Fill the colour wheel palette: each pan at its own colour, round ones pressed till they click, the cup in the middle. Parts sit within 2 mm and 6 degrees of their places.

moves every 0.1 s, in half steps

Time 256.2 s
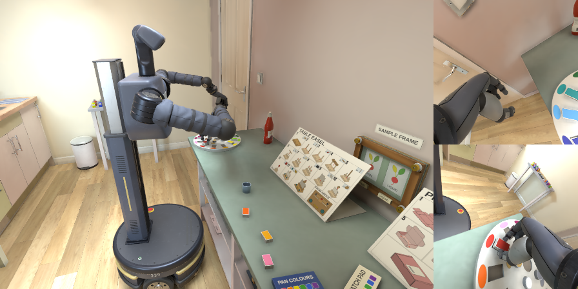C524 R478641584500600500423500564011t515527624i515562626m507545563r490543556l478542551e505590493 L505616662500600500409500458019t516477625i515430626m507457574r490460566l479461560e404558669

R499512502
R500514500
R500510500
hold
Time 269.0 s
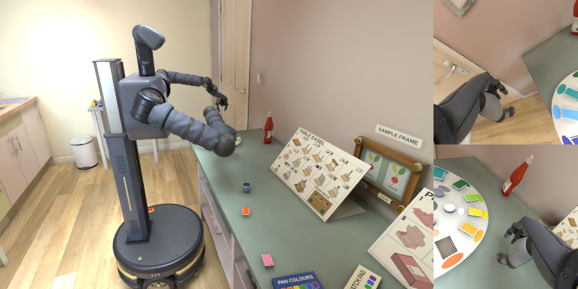C524 R512636554500600500595500531024t515519624i515574625m506544573r490540563l478539557e503599470 L505616662500600500409500458019t516477625i515430626m507457574r490460566l479461560e404557669

R527500395500504500500r500500502l500500502e489490391
R527502395499504502500r500500502e483484391
R527500395499504502500r500500502l501500502
R526500393500504500500r500500502
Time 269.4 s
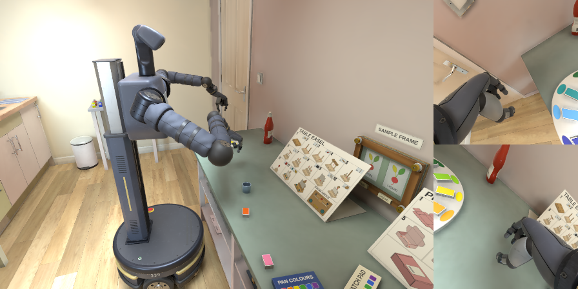C524 R518636532500600500596500528024t515519624i515574625m506544574r490540565l479539559e498596446 L505616662500600500409500458019t516477625i515430626m507457574r490460566l479461560e404557669

R522500394498504499500
R522500394498504499500e453468399
R521500395500504500500e445462402
R521500395500504500500e438460406
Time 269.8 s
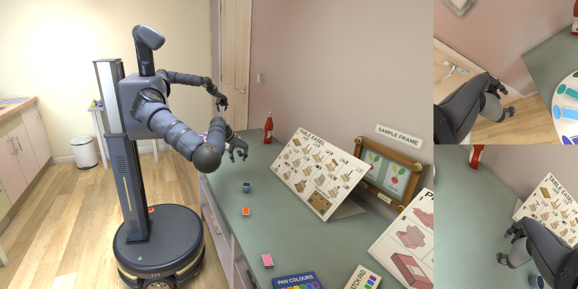C524 R522636509500600500597500525024t515519624i515574625m506544574r490540566l479539560e488589424 L505616662500600500409500458019t516477625i515430626m507457574r490460566l479461560e404558669

R520500393500504500500e433456415
R518500392500504500500
R517500394500504500500
R515500394500504500500
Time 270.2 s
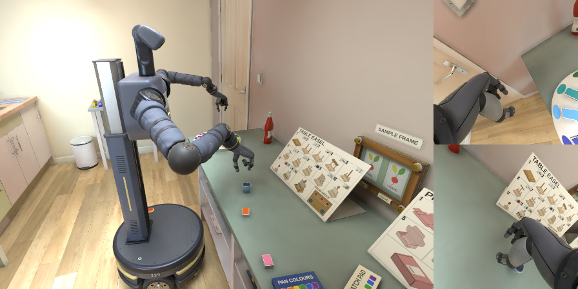C524 R525636489500600500597500523024t515519624i515574625m506544574r490540566l479539560e472580407 L505616662500600500409500458019t516477625i515430626m507457574r490460566l479461560e404557669

R516500392500504500500
R514500393500504500500
R514500393500504500500
R514500393500504500500
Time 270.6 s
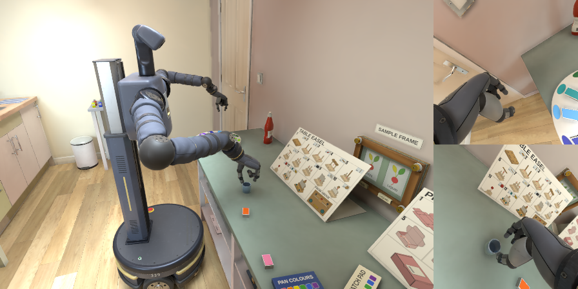C524 R529636463500600500598500520024t515519624i515574625m506544574r490540566l479539560e456570398 L505616662500600500409500458019t516477625i515430626m507457574r490460566l479461560e404557669

R512500392500506500500
R510500392
R510500392500504500500
R507500393500504500500
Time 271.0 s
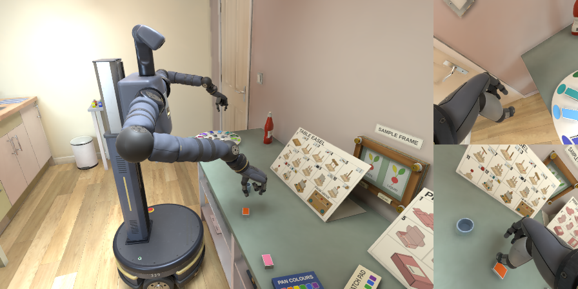C524 R530636442500600500599500517024t515519624i515574625m506544574r490540566l479539560e443562394 L505616662500600500409500458019t516477625i515430626m507457574r490460566l479461560e404557669

R505500392500504500500
R505500392498504499500
R506500391498504499500
R503500392500504500500
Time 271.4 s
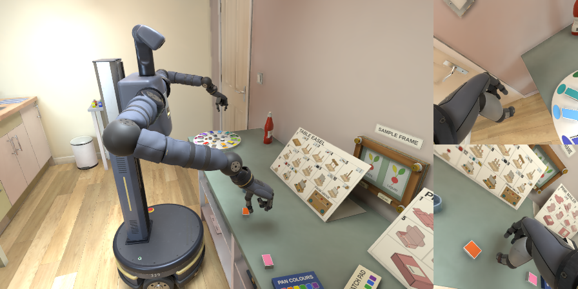C524 R531636416500600500599500514024t515519624i515574625m506544574r490540566l479539560e437557393 L505616662500600500409500458019t516477625i515430626m507457574r490460566l479461560e404557669

R502500391500504500500
R502500391500504500500
R502504391500504500500
R498510394500504500500
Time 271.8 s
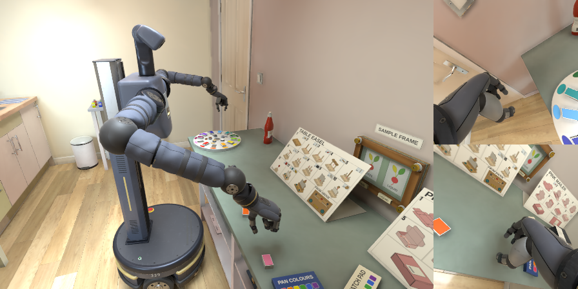C524 R531636395500600501599500511024t515519624i515574625m506544574r490540566l479539560e435556393 L505616662500600500409500458019t516477625i515430626m507457574r490460566l479461560e404557669

R498518409
R500522429498502499500
R498524453
R498520474497502501500
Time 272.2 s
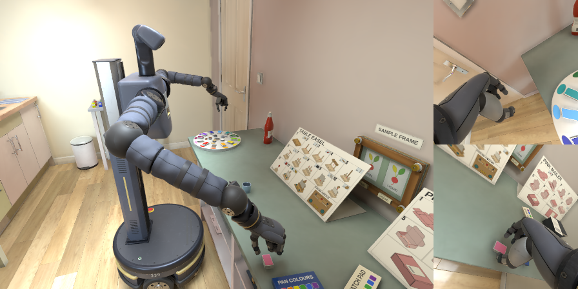C524 R531641380500600500600500509024t515519624i515574625m506544574r490540566l479539560e438559393 L505616662500600500409500458019t516477625i515430626m507457574r490460566l479461560e404557669

R500516487
R504512493500502500500
hold
R502502501
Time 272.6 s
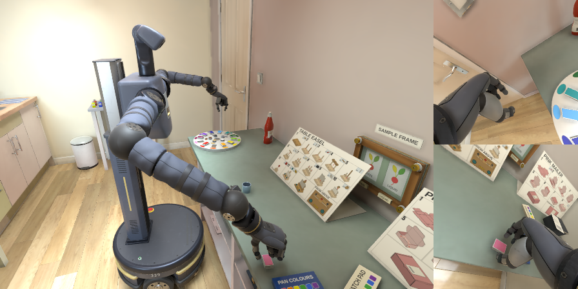C524 R531643378500600500600500508024t515519624i515574625m506544574r490540566l479539560e439560393 L505616662500600500409500458019t516477625i515430626m507457574r490460566l479461560e404557669

hold
hold
R500514500500498500500t500505500i500496500
R500526500
R500522500i500496500
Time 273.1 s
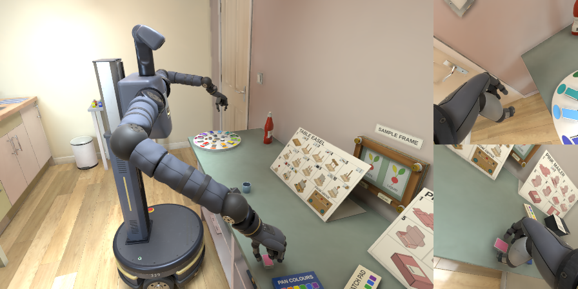C524 R531646378500600500600500509019t515523624i515571625m506544574r490540566l479539560e441561393 L505616662500600500409500458019t516477625i515430626m507457574r490460566l479461560e404557669

R499510502t500504500i500496500
Rt500504500i500496500
Rt500504500i500496500
Rt500504500i500496500
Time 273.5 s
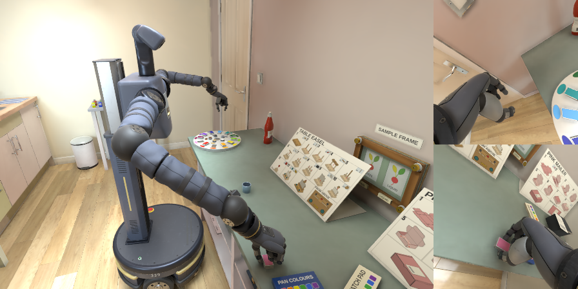C524 R531647378500600500600500509014t515527624i515567625m506544574r490540566l479539560e441561394 L505616662500600500409500458019t516477625i515430626m507457574r490460566l479461560e404557669

Rt500504500i500496500
Rt500502499i500498499
Rt501507498i501493498m500500499r500500498l500500499
Rt501512496i502488496m500500497r500500497l500500497
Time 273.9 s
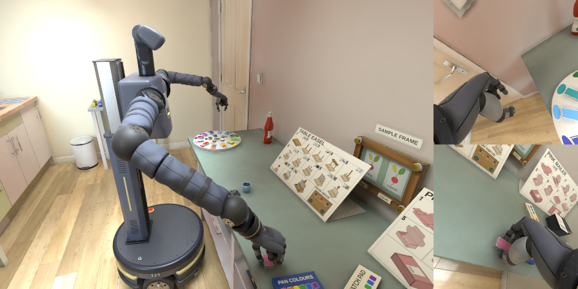C524 R531647378500600500600500509011t515529624i516565625m506544574r490540566l479539559e441561393 L505616662500600500409500458019t516477625i515430626m507457574r490460566l479461560e404557669

R500496500500498500500t501513496i502487496r500500497
R501482503500496500500m500500497r500500497l501500497
R499466508500494500500m500500497r500500497
R495458530500486500500m500500497r500500497l501501498
